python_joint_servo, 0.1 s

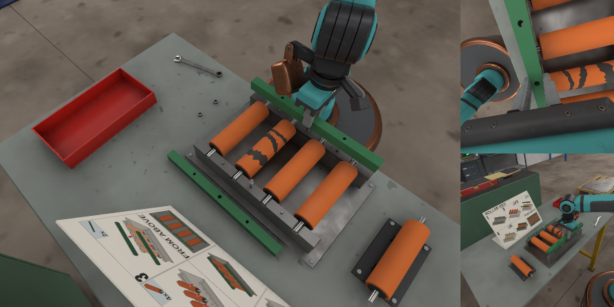R joints -36 -15 114 0 82 113, 413 256 114, 0 0 -100, 98 22 0, 22. Camera 784 497 650, -27 -43 -86, -83 55 -2
arm.servo_j([-0.629, -0.270, 1.981, -0.003, 1.431, 1.979])
arm.gripper.move(0.022)

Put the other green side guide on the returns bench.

arm.servo_j([-0.596, -0.230, 1.888, -0.002, 1.484, 1.946])
arm.gripper.move(0.000)
